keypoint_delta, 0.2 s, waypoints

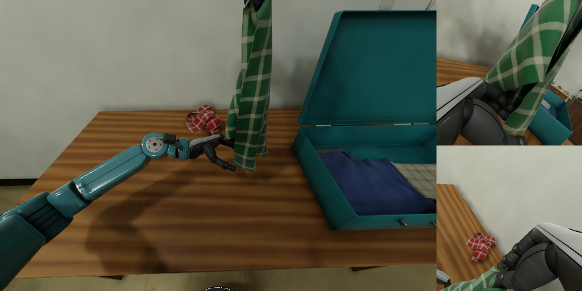R 53 6 320, 0 100 0, -32 0 95, 0, tips 15 35 125, 21 49 125, 4 49 125. L 50 339 273, 81 26 -53, -55 0 -83, 38, tips 15 -21 125, 21 -73 126, 4 -73 125. Base. Head 0 46. Camera 478, 0 72 70, 100 0 0

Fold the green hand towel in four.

R500500500t501512496i499494498m500497499 L500500500502500504497500497t500500500i500501500m500501500 B500500500 E500500
